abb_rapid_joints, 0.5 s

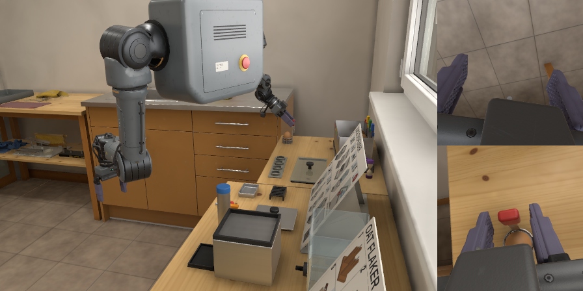R joints 73 36 129 46 34 48 -37, 210 -807 110, -64 -30 -71, -42 91 0, 44. L joints 6 -2 -19 84 3 -90 16, 449 111 -13, 0 0 -100, 0 -100 0, 94. Torso joints 477. Base. Camera -783 802 613, 65 -69 -31, -74 -68 -4
T_ROB_R: MoveAbsJ [72.6,36.3,128.5,46.3,34.2,47.6,-37.0], vmax, fine, tool0;
T_ROB_R: g_MoveTo 43.9;
T_ROB_L: MoveAbsJ [6.3,-2.1,-18.7,83.5,3.0,-90.2,15.8], vmax, fine, tool0;
T_ROB_L: g_MoveTo 94.0;
Set_torso [476.6];
Set_base [0.0,0.0,0.0];

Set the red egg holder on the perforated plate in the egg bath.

T_ROB_R: MoveAbsJ [72.4,36.4,128.7,46.2,34.1,47.4,-37.0], vmax, fine, tool0;
T_ROB_R: g_MoveTo 13.0;
